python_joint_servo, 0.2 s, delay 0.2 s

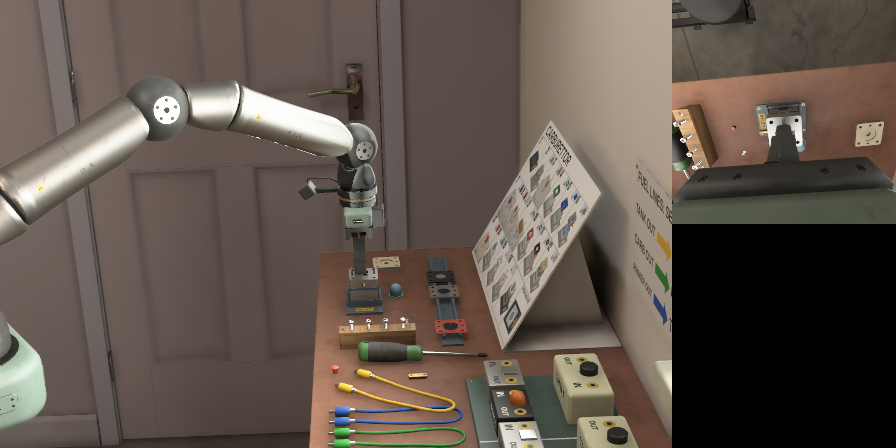R joints -1 62 -10 54 10 65 26, 731 -47 72, 0 0 -100, 57 82 0, 0. Torso joints 579. Base. Camera -308 -1557 845, 51 78 -35, 82 -56 -5
arm.servo_j([-0.012, 1.077, -0.180, 0.950, 0.176, 1.130, 0.460])
arm.gripper.move(0.000)
torso.move(0.579)
base.move(0.000, 0.000, 0.000)

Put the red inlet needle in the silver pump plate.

arm.servo_j([0.048, 0.978, -0.182, 1.070, 0.169, 1.110, 0.383])
arm.gripper.move(0.016)
